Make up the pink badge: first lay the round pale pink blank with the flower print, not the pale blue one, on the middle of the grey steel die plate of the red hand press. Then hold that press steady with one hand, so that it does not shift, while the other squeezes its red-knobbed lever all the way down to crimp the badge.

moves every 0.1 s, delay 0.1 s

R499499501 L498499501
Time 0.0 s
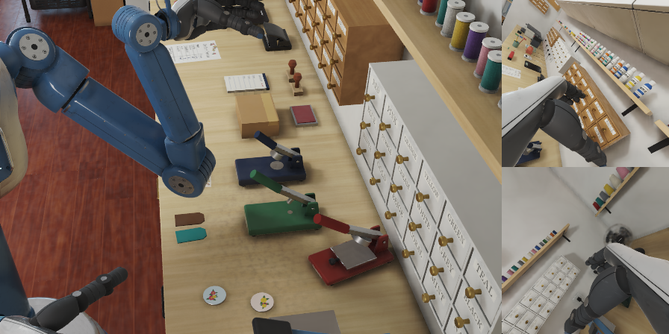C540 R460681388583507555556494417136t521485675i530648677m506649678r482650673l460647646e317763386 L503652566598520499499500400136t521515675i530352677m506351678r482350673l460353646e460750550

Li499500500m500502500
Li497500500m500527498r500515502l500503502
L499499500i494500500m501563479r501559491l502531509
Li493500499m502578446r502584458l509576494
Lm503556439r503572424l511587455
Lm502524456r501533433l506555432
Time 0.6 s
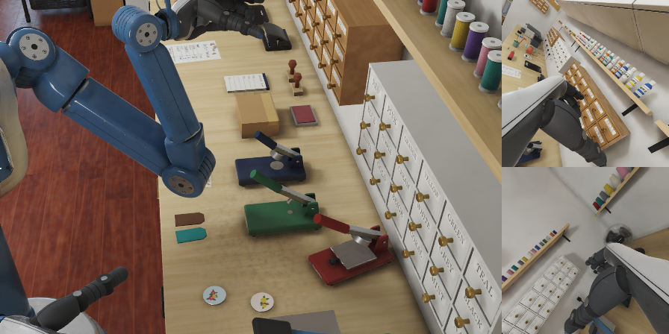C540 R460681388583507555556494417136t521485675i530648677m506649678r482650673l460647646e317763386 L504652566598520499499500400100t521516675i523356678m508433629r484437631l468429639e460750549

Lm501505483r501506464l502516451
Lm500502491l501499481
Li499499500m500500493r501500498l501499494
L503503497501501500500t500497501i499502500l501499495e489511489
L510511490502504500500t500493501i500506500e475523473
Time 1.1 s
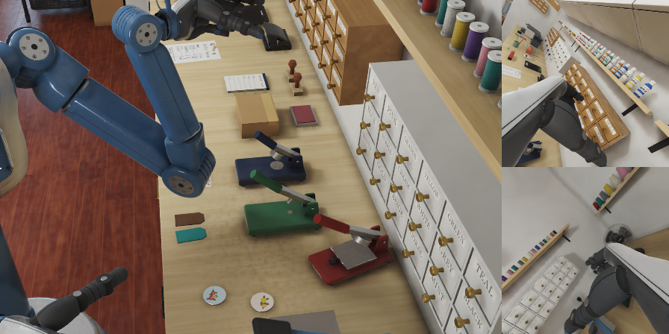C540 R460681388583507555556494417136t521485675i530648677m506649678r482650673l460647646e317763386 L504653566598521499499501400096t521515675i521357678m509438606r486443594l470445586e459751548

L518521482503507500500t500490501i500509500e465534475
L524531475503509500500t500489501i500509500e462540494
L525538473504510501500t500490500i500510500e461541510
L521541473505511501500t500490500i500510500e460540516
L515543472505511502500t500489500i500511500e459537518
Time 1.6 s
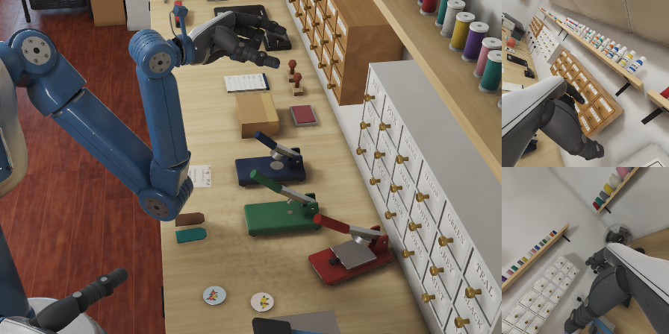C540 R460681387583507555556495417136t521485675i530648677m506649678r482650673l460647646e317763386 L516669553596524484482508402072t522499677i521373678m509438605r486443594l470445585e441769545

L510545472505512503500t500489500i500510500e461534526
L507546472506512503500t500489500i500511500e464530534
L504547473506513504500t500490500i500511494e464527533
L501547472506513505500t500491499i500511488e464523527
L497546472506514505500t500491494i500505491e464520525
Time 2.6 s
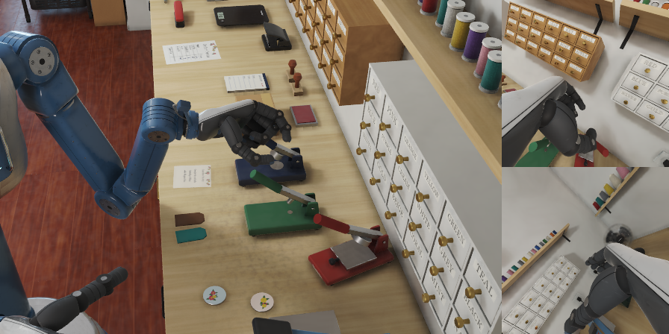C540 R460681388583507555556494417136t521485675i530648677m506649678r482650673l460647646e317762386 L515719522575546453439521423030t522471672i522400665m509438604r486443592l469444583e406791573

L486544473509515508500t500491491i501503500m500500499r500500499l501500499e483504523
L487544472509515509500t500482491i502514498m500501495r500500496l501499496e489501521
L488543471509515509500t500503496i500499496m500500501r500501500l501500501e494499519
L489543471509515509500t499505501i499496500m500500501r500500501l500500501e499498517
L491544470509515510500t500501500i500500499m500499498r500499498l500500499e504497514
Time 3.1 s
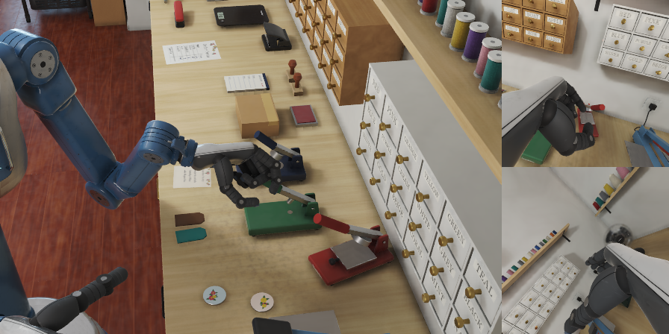C540 R460681388583507555556494417136t521485675i530648677m506649678r482650673l460647646e317763386 L508743506554564445419521445026t522467661i522400663m509439604r486443593l470444583e399792583

L493543471510515510500t500503500i500498500m500499501r500500501l500500501e510496510
L494542471510515510500t501504498i500496498m500500502e514495507
L496542472510515511500t499507499i499493499r500500503
L497541473510515511500t500503499r500500501
L497540475510514511500
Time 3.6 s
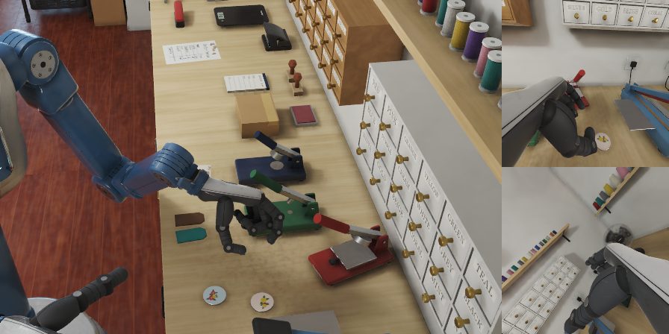C540 R460681388583507555556495417136t521485675i530648677m506649678r482650673l460647646e317763386 L505768491526582448405512471032t522471660i522396662m509438605r486443594l470444584e405790586

L497539477510514511500
L498533482509512509500e522492497
L499524487507509507500
L499513493504505504500
hold
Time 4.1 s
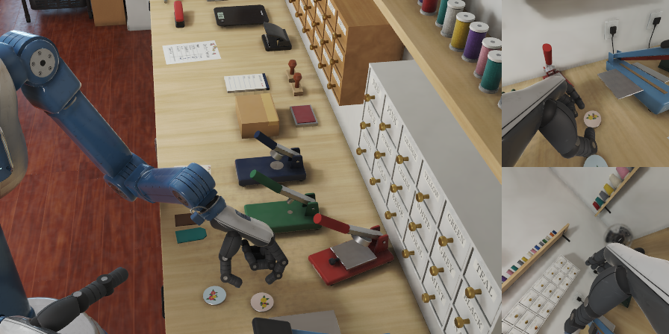C540 R460681388583507555556495417136t521485675i530648677m506649678r482650673l460647646e317763386 L503784483505590458401500489032t522471660i522396662m509438605r486443594l470444584e413787585

hold
L499499501
hold
Le505497501
Le514491511
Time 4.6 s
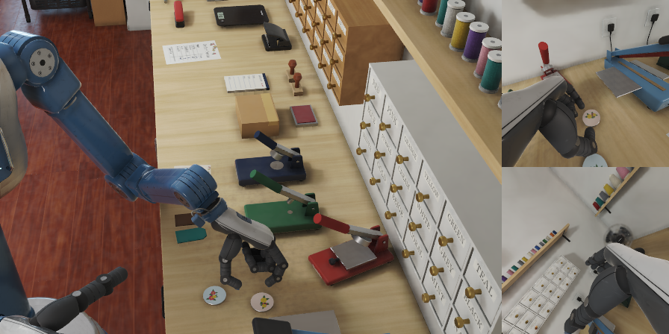C540 R460681387583507555556494417136t521485675i530648677m506649678r482650673l460647646e317763386 L503784483505590458401500490032t522471660i522396662m509438605r486443594l470444584e414787585

Le523485521
Le527481525
Le528479524
L499498500500501500500e527477523
Le527476522
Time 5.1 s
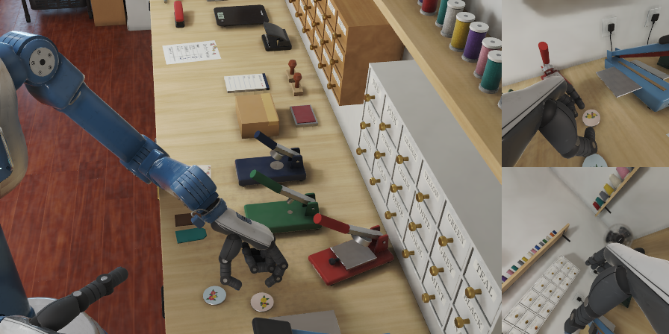C540 R460681388583507555556495417136t521485675i530648677m506649678r482650673l460647646e317763386 L503784483505591458401501489032t522471660i522396662m509438605r486443594l470444584e426778598

Le527475520
Le526475519
Le525474517
Le525473515
Le524472514
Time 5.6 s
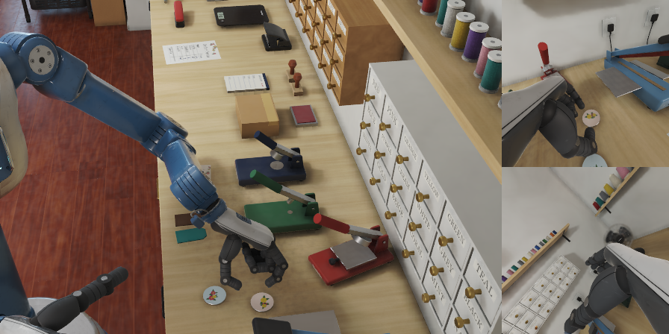C540 R460681388583507555556494417136t521485675i530648677m506649678r482650673l460647646e317763386 L503784483505591458401501490032t522471660i522396662m509438605r486443594l470444584e439764609

Le523472512
Le522473510
R498499500 Le521473509
Le520473507
Le519473506
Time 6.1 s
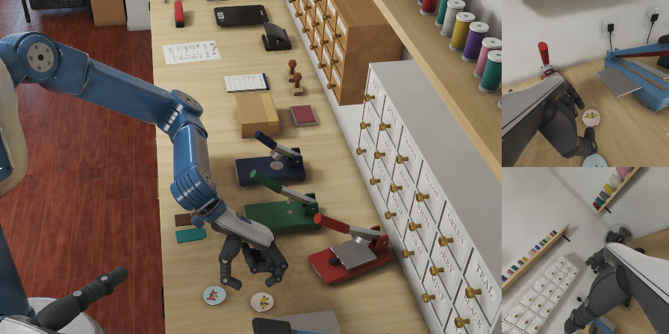C540 R460681388583507555556494417136t521485675i530648677m506649678r482650673l460647646e317763386 L503784483505591458401501490032t522471660i522396662m509438605r486443594l470444584e450750615

Le518474505
Le517474503
Le516475502
Le515476501
Le514477500
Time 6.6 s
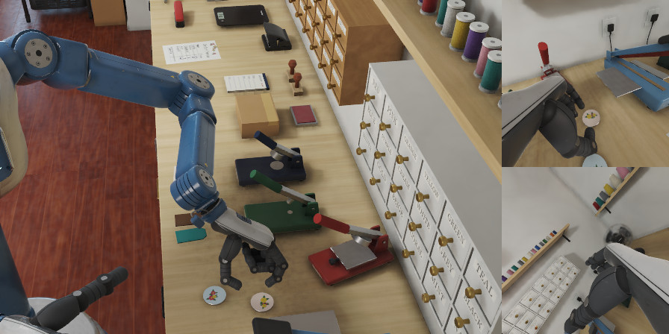C540 R460681388583507555556494417136t521485675i530648677m506649678r482650673l460647646e317763386 L503784483505591458401501489032t522471660i522396662m509438605r486443594l470444584e458736618

Le514477499
Le513478499
Le512479498
Le511479497
Le511479496
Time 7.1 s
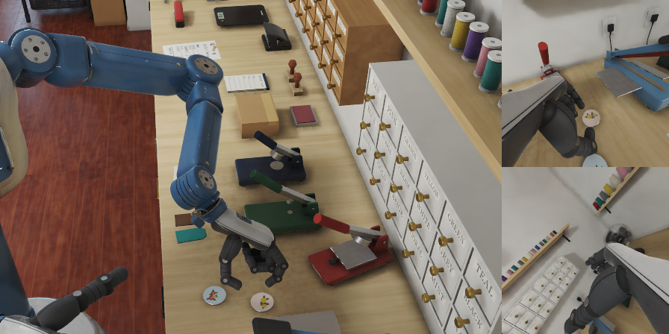C540 R460681388583507555556494417136t521485675i530648677m506649678r482650673l460647646e317763386 L503784483505590458401501490032t522471660i522396662m509438605r486443594l470444584e464724618

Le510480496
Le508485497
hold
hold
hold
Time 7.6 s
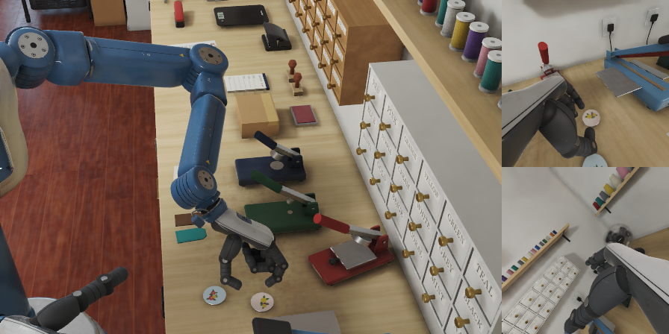C540 R460681388583507555556494417136t521485675i530648677m506649678r482650673l460647646e317763386 L503784483505590458401500490032t522471660i522396662m509438605r486443594l470444584e467718618

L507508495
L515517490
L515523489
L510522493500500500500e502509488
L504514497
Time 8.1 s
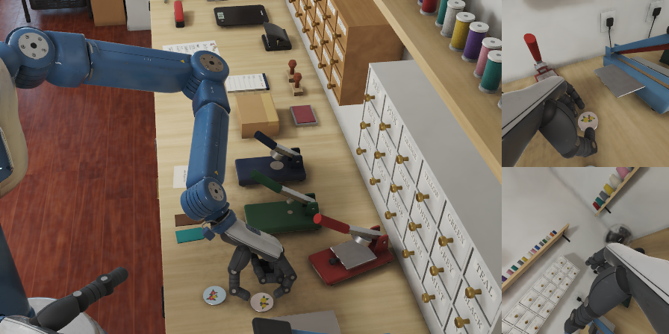C540 R460681387583507555556495417136t521485675i530648677m506649678r482650673l460647646e317763386 L509793479504591458400500490032t523471660i522396662m509438605r486443594l470444584e468722613

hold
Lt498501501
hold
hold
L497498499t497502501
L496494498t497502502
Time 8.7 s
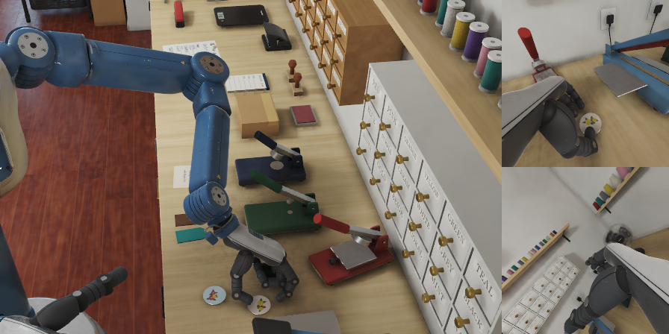C540 R460681388583507555556494417136t521485675i530648677m506649678r482650673l460647646e317763386 L509793479504591458401499490032t523470660i522396662m509438605r486443594l470444584e468722613

L492494495
L490495493
L491497495t501499499
hold
hold
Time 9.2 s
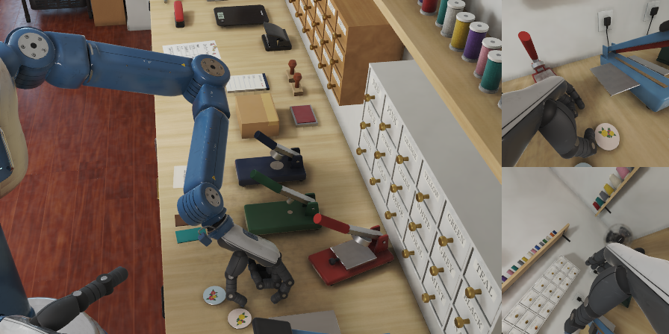C540 R460681388583507555556494417136t521485675i530648677m506649678r482650673l460647646e317763386 L506791477504591458401500490033t522471660i522396662m509438605r486443594l470444584e468723611

hold
hold
hold
L499498500
L498497500
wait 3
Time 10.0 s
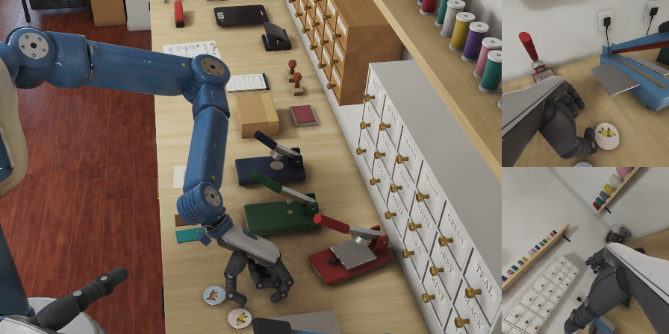C540 R460681388583507555556494417136t521485675i530648677m506649678r482650673l460647646e317763386 L506791477504591458401500490033t522471660i522396662m509438605r486443594l470444584e468723611

L490497492
L480496484
L475497479
L477500481e503511478
L482502486e503508482
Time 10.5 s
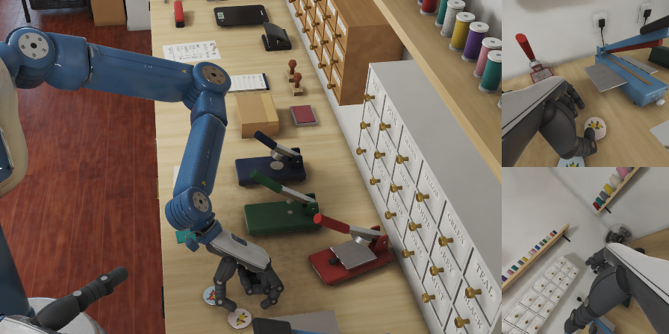C540 R460681388583507555556495417136t521485675i530648677m506649678r482650673l460647646e317763386 L498791470504591458401500490033t522471660i522396662m509438605r486443594l470444584e469727605

L488502492e502505488
L494501496
hold
hold
hold
L498499499
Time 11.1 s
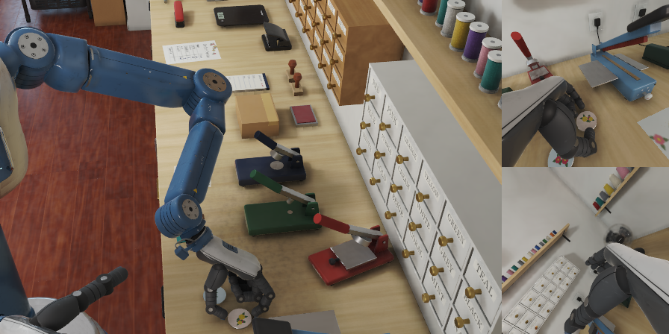C540 R460681388583507555556494417136t521485675i530648677m506649678r482650673l460647646e317763386 L495791467504591458401500490033t522471660i522396662m509438605r486443594l470444584e469728602

L496500497
L496502497
L497502499
L499502500
L499502500
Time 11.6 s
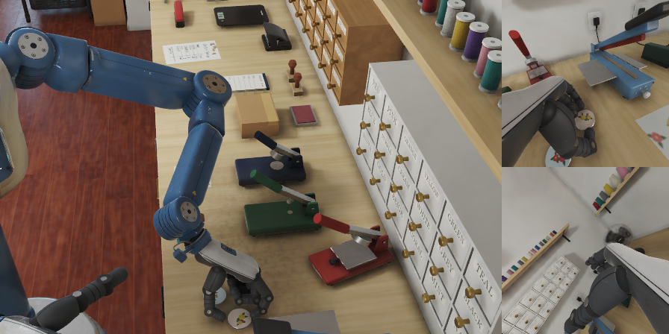C540 R460681388583507555556495417136t521485675i530648677m506649678r482650673l460647646e317763386 L494793466504591458401500490033t522471660i522396662m509438605r486443594l470444584e469729601

L499502500
L499502500
L499501500
hold
hold
L499500501
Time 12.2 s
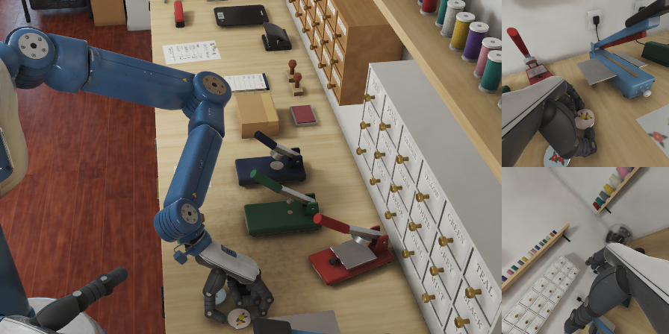C540 R460681388583507555556494417136t521485675i530648677m506649678r482650673l460647646e317763386 L494794466504591458401500490032t522471660i522396662m509438605r486443594l470444584e469730601

L499501501
L499502500
hold
Lt499500501
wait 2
Lt501497495i501503495
Lt500498500i500502500m500500499r500500499
Lt500496499i501504499m500500496r500500496l501499497
Lt500497500i500503500m500500495l501499496
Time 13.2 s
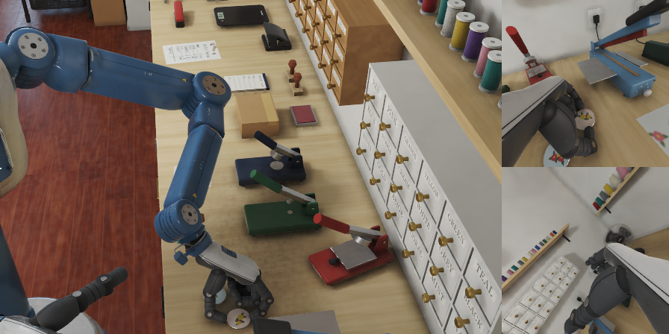C540 R460681387583507555556495417136t521485675i530648677m506649678r482650673l460647646e317763386 L494795466504591458401500490029t523469658i523398659m509438605r486443593l470444584e469730601

L498501501m500500495r500500496
Lm500500495r500500496l501499497
L499501500m500500496r500500496l500499497
Li500502499m501500496r500499496l500499497
L499501501t500498499m501500496r500499496l500499497
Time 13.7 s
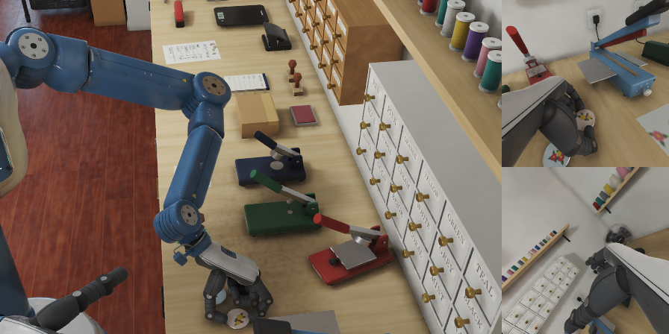C540 R460681388583507555556494417136t521485675i530648677m506649678r482650673l460647646e317763386 L494795466504591458401500490027t523468657i523400659m509438597r486443587l470443578e469730601

Lm500499496l500499497
Lt499497499m500499497r499499497l500499497
L499501500m500499498r499498498
L499502501
hold
L499501501
hold
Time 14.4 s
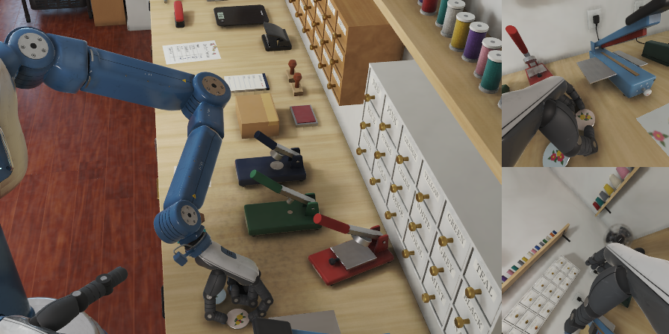C540 R460681388583507555556494417136t521485675i530648677m506649678r482650673l460647646e317763386 L494795466504591458401500490028t523468657i523400658m509437592r486440582l469441574e469730601

hold
hold
L499502501
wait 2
L499496500
L499492501
L501486502500499500500
L504480506500498500500r500499499
L513476514500495500500
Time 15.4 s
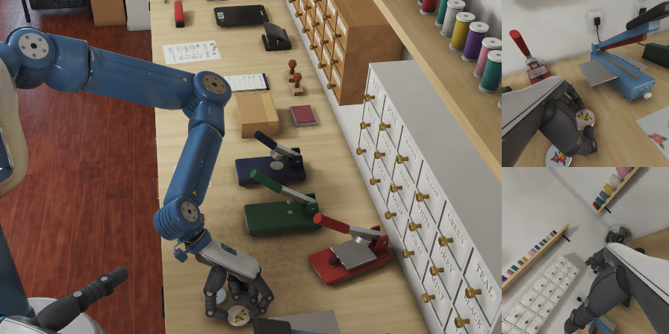C540 R460681388583507555556495417136t521485675i530648677m506649678r482650673l460647646e317763385 L495790467505591458401500488028t522467657i523400658m509437592r486440582l469441574e469729602

L523477524500491500500e503485511
L531479531500488500500t501498499e502484514
L535483535500487500500e500486515
L537487537501486500500e499488514
L537488537501485500500t500498499i500502499e499490511
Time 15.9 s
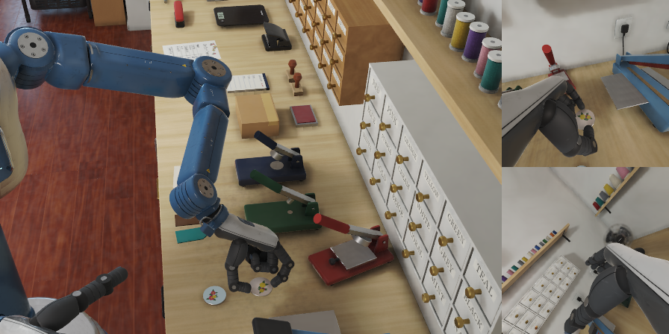C540 R460681388583507555556494417136t521485675i530648677m506649678r482650673l460647646e317763386 L512781483514590460405500468028t523467656i523400658m509437592r486440581l469441574e469721610

L537492536501484500500e499493510
L537496537501484500500e499495507
L537498536500484500500e500494505
L537498537500484499500
L538498537501484499500
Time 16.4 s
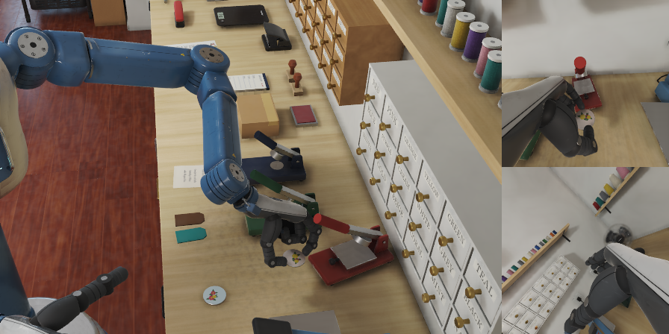C540 R460681388583507555556495417136t521485675i530648677m506649678r482650673l460647646e317763385 L532779503524590465418499442028t523467656i523400658m509437592r486440581l469441574e468716617

L536499535501484499500
L528499527501487500500
L517499518501491500500
L507498509
hold
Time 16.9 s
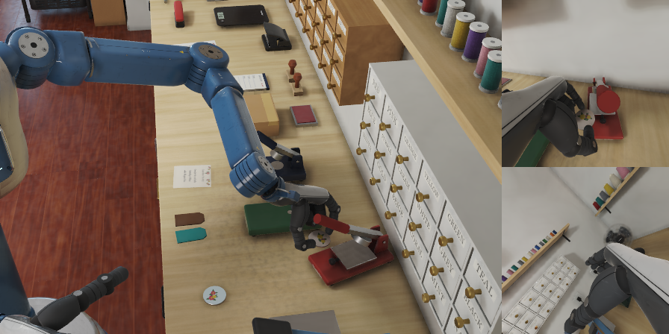C540 R460681388583507555556494417136t521485675i530648677m506649678r482650673l460647646e317763385 L546779516529591470431499428028t523467656i523400658m509437592r486440581l469441574e468716618

L499498500
hold
L500499500
L508502503500500499500e502499496
L517506507
L527509511
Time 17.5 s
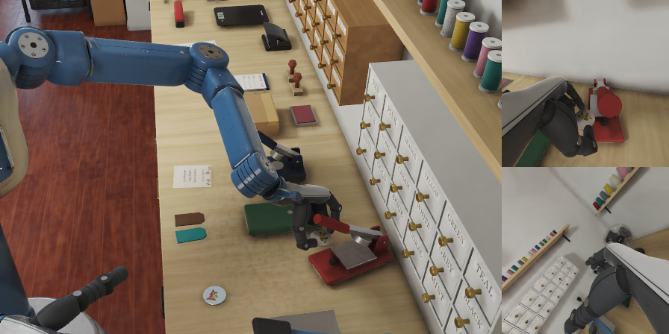C540 R460681388583507555556494417136t521485675i530648677m506649678r482650673l460647646e317763386 L548780517531591471431500428028t523467656i523400658m509437592r486440581l469441574e468716617

L532511513500499500500
L530510508
L523509501
L515505497
L509502497
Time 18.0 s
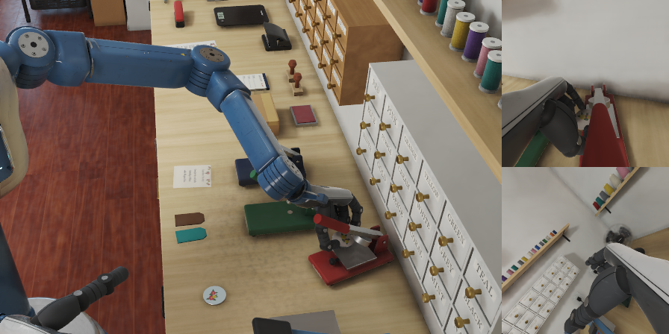C540 R460681388583507555556494417136t521485675i530648677m506649678r482650673l460647646e317763386 L563786520530591471431499427028t523467656i523400658m509437592r486440581l469441574e469718614

L503500498
hold
hold
hold
hold
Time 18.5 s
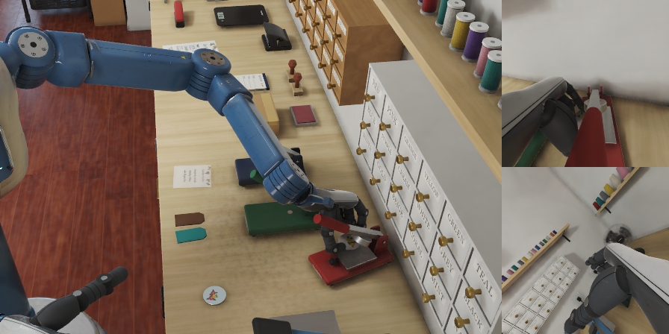C540 R460681388583507555556494417136t521485675i530648677m506649678r482650673l460647646e317763386 L565787520531591471431500427028t523467656i523400658m509437592r486440581l469441574e469718613

hold
L498498499
hold
hold
L499498499
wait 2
L499499500
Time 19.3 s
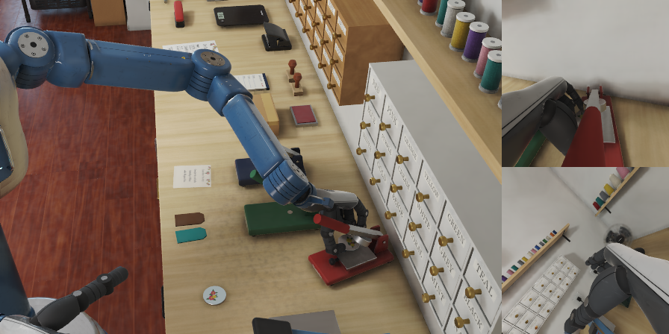C540 R460681388583507555556494417136t521485675i530648677m506649678r482650673l460647646e317763386 L565787520531591471431500427028t523467656i523400658m509437592r486440581l469441574e469719612

L499501500
L498502500
L498503500
L499498500
hold
